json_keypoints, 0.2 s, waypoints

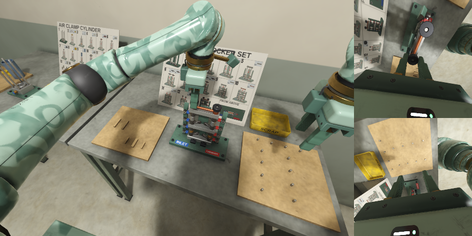R 444 -210 225, 0 0 -100, -100 7 0, 50. L 517 71 209, 0 0 -100, -100 -5 0, 27. Base. Camera 144 22 522, 66 19 -72, 27 -96 0
{"right": {"points": [443.9, -209.9, 345.4, 478.9, -212.9, 225.4, 409.0, -207.6, 225.4]}, "left": {"points": [516.6, 70.3, 328.5, 493.3, 69.7, 208.5, 540.0, 71.8, 208.5]}, "base": [0.0, 0.0, 0.000]}

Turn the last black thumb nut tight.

{"right": {"points": [444.1, -209.9, 345.3, 479.0, -213.0, 225.3, 409.1, -207.7, 225.3]}, "left": {"points": [517.1, 70.5, 329.0, 486.3, 69.7, 209.0, 548.0, 72.0, 209.0]}}
